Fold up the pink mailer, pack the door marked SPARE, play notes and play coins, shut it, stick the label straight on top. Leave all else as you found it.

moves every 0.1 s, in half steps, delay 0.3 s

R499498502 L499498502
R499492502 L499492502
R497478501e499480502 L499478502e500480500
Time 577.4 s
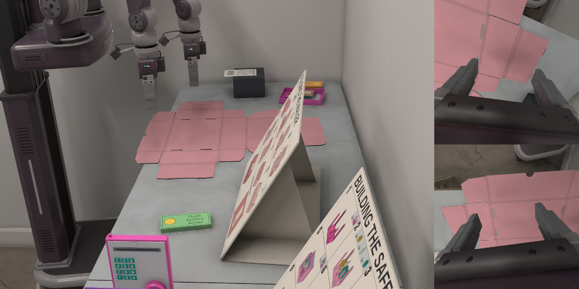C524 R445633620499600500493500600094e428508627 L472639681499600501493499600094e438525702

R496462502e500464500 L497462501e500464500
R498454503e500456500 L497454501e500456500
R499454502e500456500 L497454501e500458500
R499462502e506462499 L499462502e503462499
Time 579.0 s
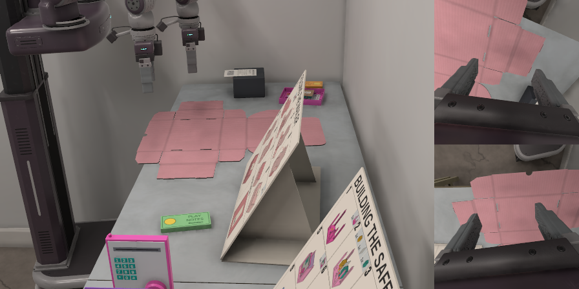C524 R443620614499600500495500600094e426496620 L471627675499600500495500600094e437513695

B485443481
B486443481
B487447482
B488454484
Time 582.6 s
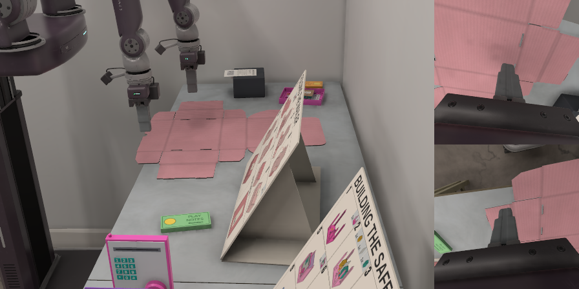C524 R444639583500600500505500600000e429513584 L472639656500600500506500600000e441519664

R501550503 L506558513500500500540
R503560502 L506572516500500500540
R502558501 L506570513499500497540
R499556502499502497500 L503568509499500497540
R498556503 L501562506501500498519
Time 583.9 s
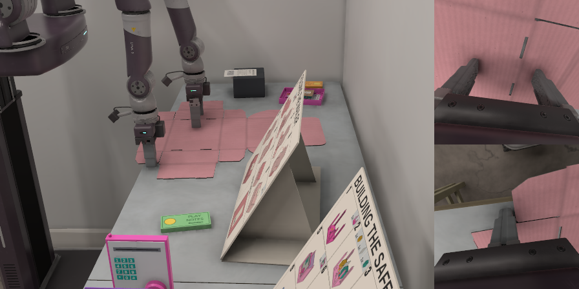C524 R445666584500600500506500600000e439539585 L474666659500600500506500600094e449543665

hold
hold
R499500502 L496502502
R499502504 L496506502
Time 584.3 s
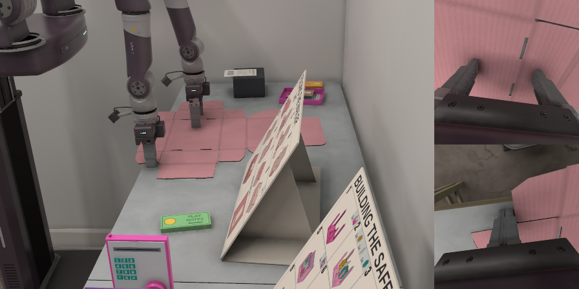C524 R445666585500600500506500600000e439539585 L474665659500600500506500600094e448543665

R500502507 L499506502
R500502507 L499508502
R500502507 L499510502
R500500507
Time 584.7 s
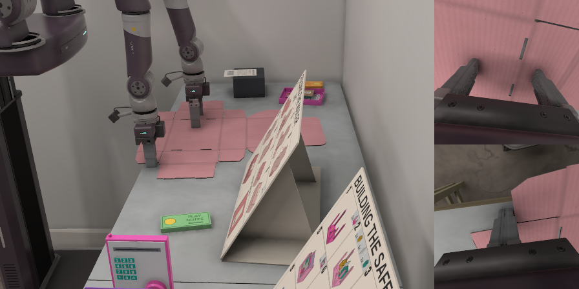C524 R445666585500600500506500600000e439539585 L474666659500600500506500600094e449543665

R501496506
R501492506
R501486506
R502480508
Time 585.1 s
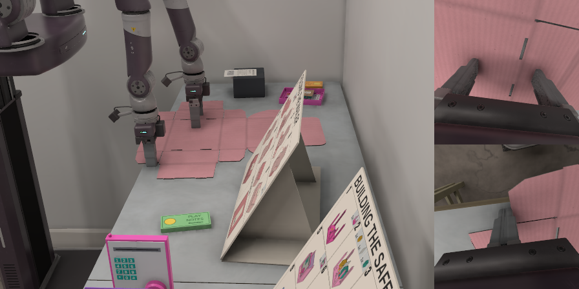C524 R445666586500600500506500600000e439539586 L474666659500600500506500600094e449543665

R502474511
R503472514
R503468517
R505466522
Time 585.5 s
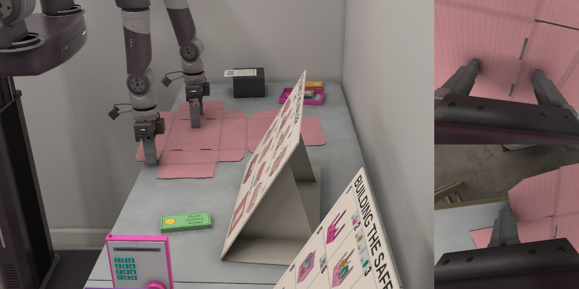C524 R445663586500600500506500600000e438535587 L474666659500600500506500600094e449543665

R505466529
R504470534
R506476538
R506486542
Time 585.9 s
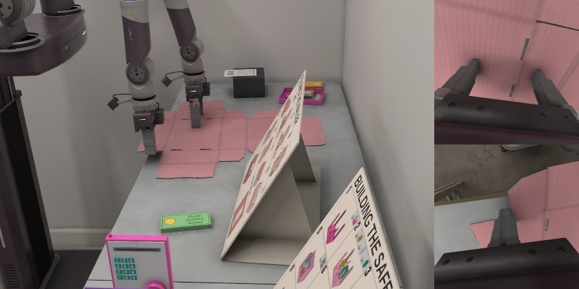C524 R445656589500600500506500600000e438529590 L474666659500600500506500600093e449543665

R506498549
R508504550
R506506552502498501500
R505506554
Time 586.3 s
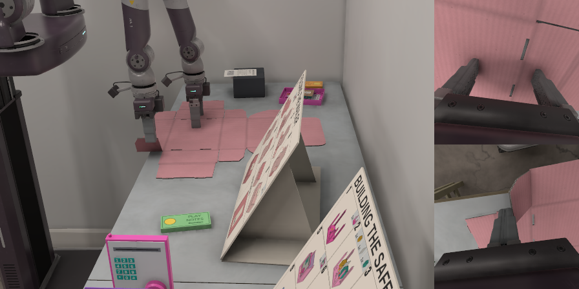C524 R445652596500600500506500600000e438525597 L474666659500600500506500600093e449543665

R506516557
R506530557
R507546548
R506552535
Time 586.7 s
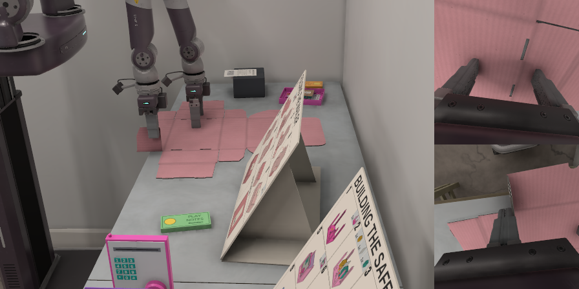C524 R446654607500600500505500600000e437528607 L474666659500600500506500600093e449543665

R504534519
R503504507
R503466499
R504430493e483436486
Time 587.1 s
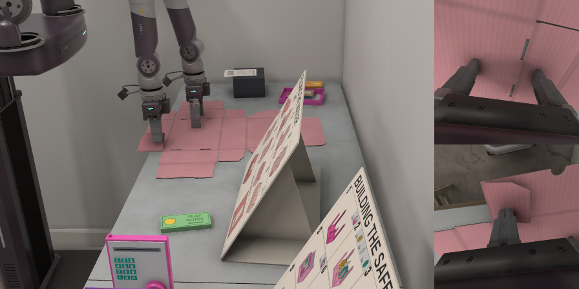C524 R446664616500600500505500600000e438537613 L474666659500600500506500600093e449543665

R506412480
R507416464e480424461
R515442433e488450442
R525470404e502476420
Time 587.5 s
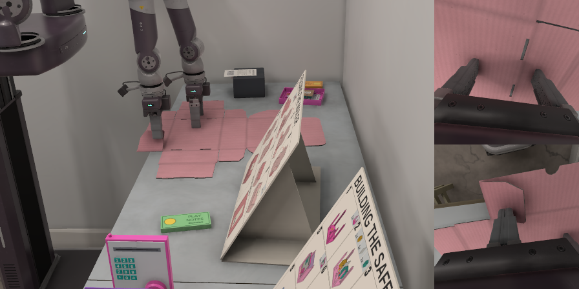C524 R447654615500600501505499600000e436526611 L474666659500600500506500600093e449543665

R537492393
R548506395
R555514398
R559520400
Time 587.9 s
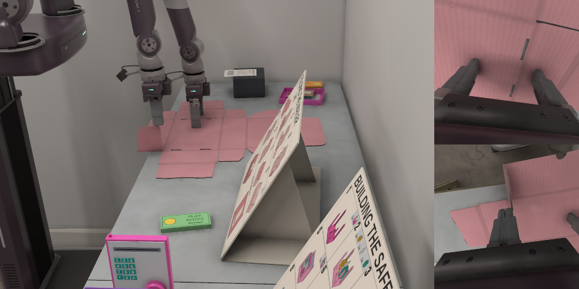C524 R451644600500600501505499600000e436519595 L474666659500600500506500600093e449543665

R559522403
R555528402
R535546403
R514558413497500498500
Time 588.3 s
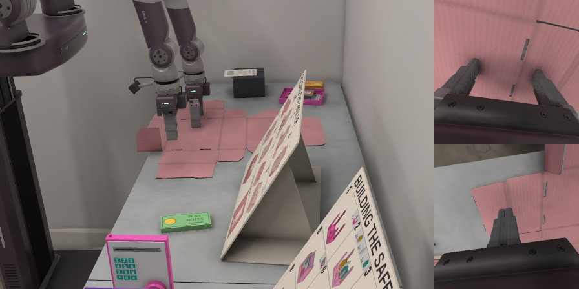C524 R464648579499600502505498600000e440526579 L474666659500600500506500600093e449543665

R500540445
R499512480
hold
hold
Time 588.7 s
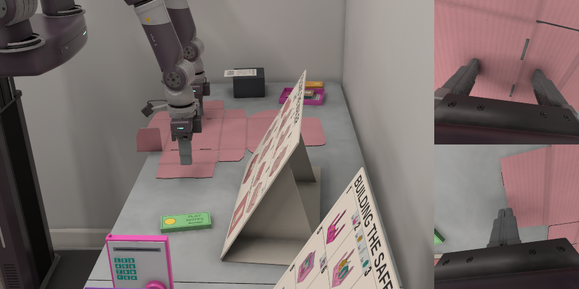C524 R470658561499600501505499600000e441538568 L474666659500600500506500600093e449543665

R497522505497502501500
R495544508497504501500
R495540508
R497522508
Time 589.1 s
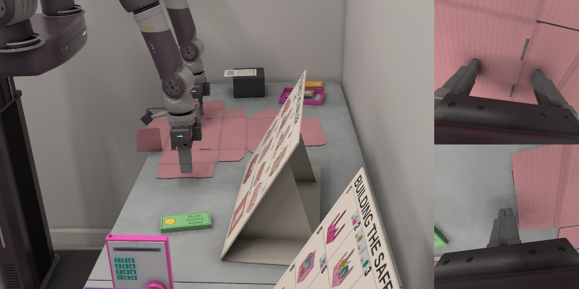C524 R470659560500600500505500600000e442540568 L474666659500600500506500600093e449543665

R498510511
R500502512
R502500511
R501500510
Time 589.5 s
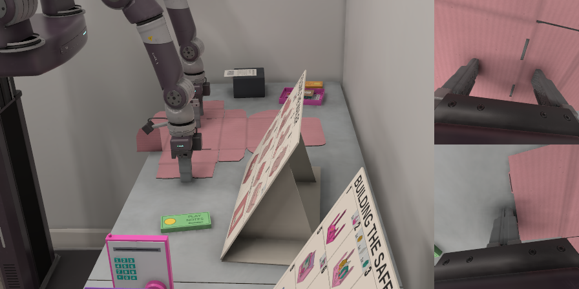C524 R470666561500600499507501600000e443545569 L474666659500600500506500600093e449543665

R500496507
R499492504
R499486504
R500482507
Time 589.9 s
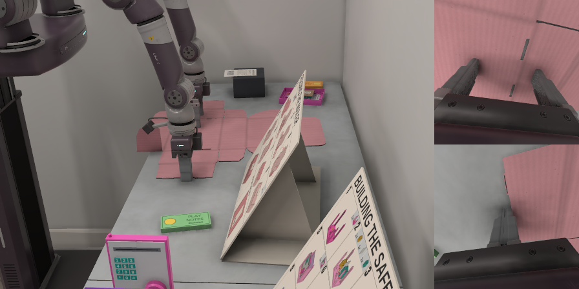C524 R470666563500600499507501600000e443545570 L474666659500600500506500600093e449543665

R499478509
R500474512
R500470514
R501468520
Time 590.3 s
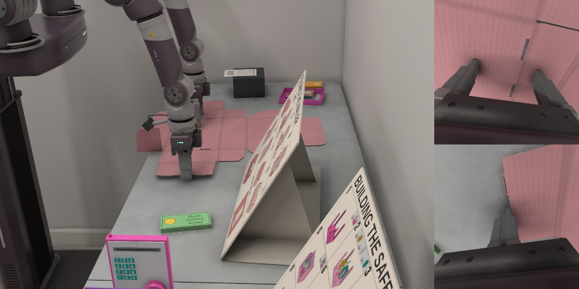C524 R470663563500600499507501600000e443541571 L474666659500600500506500600093e449543665

R501468524
R500468529
R500470533
R501472532
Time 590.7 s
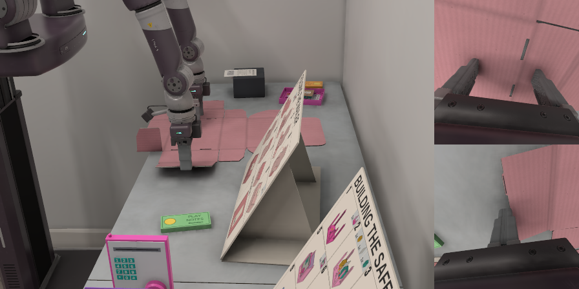C524 R470657565500600499507501600000e442535573 L474666659500600500506500600094e449543665

R498472506
R502470482
R534484496
R567504525
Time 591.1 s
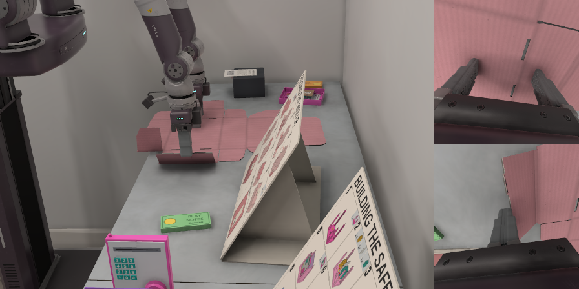C524 R470651570500600498507502600000e441529576 L474666659500600500506500600094e449543665

R583518541
R581522544
R570538546
R554550545
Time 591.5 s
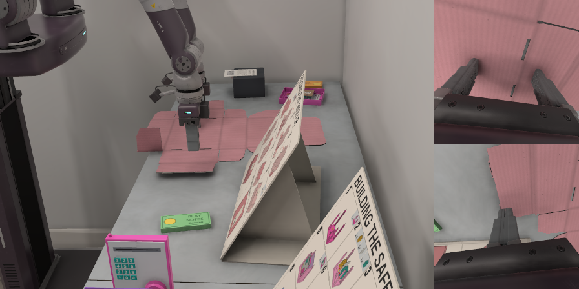C524 R480649571499600499507501600000e444535579 L474666659500600500506500600094e449543665

R529536529
R509512511
hold
hold
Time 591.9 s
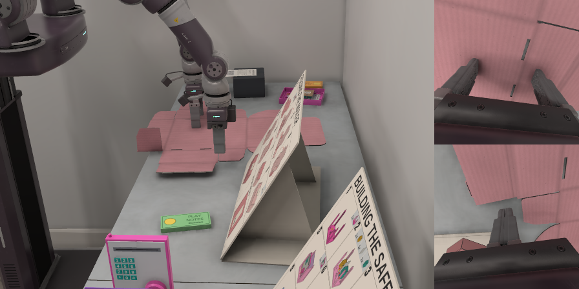C524 R494658581499600499507501600000e448549584 L474666659500600500506500600094e449543665

R499522504501500498500
R500544507
R500542507501498498500
R500524507
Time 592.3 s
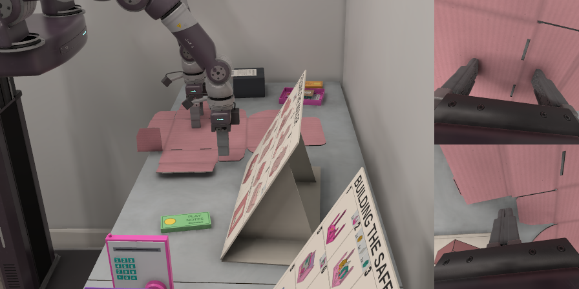C524 R494659581500600499507501600000e448551584 L474666659500600500506500600094e449543665

R501510510
R500502512
R500500512
R499500509
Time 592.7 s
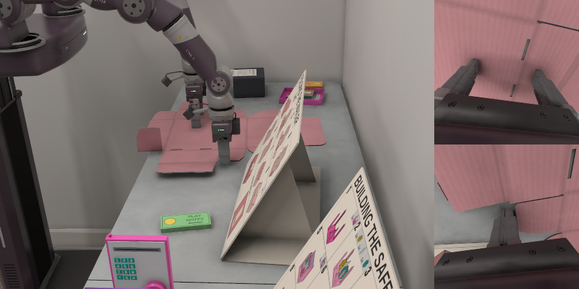C524 R494666582500600500506500600000e448557585 L474666659500600500506500600094e449543665

R500496507
R500490507
R500484507
R499480509
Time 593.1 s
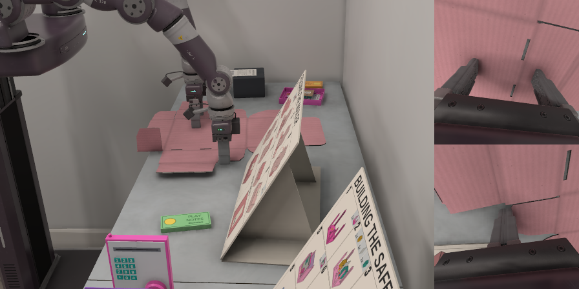C524 R494666584500600500506500600000e448556586 L474666659500600500506500600094e449543665

R498478511
R498474513
R500468519
R499466523
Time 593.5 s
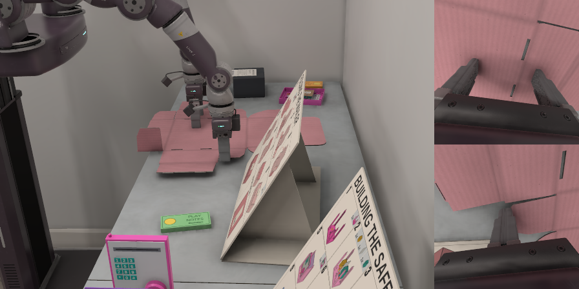C524 R495663584501600499506501600000e448553587 L474666659500600500505500600094e449543665

R499468531
R500472533
R499478538
R500486543
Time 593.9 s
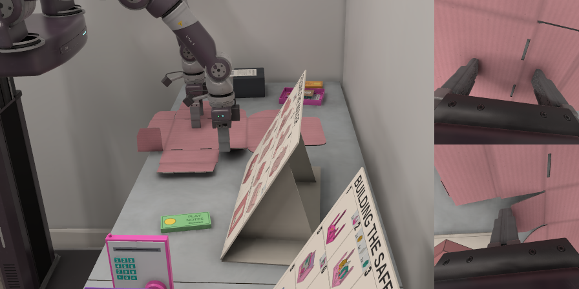C524 R495656587501600499506501600000e448546589 L474666659500600500505500600094e449543665

R500500548
R503506547
R501508549
R504508553
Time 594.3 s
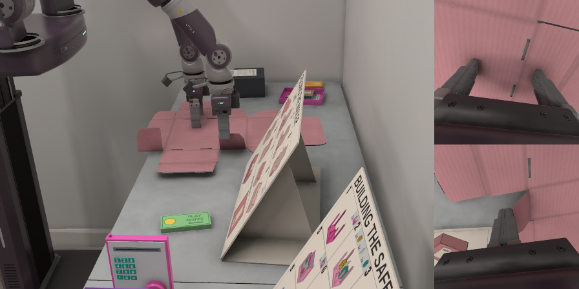C524 R495652595501600499506501600000e448544594 L474666659500600500505500600094e449543665

R503518557
R503532557
R503548547
R502554533
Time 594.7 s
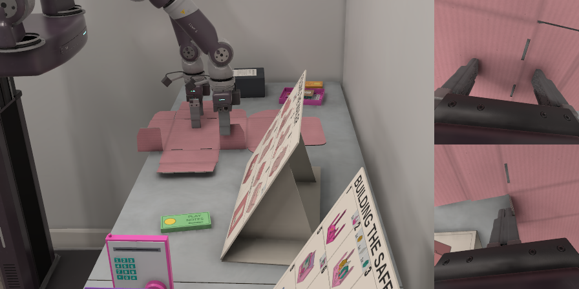C524 R496654606501600500506500600000e447548600 L474666659500600500505500600094e449543665

R499538516
R498506503
R498460496
R497422493501498498509
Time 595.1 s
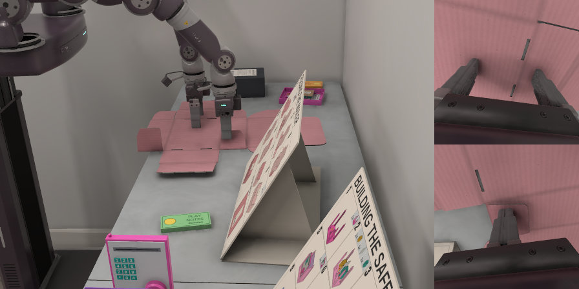C524 R496664615500600499506501600000e447559605 L474666659500600500505500600094e449543665

R497410493504484498500
R493420496505466496513
R495448504508448496500
R498470513510434492513
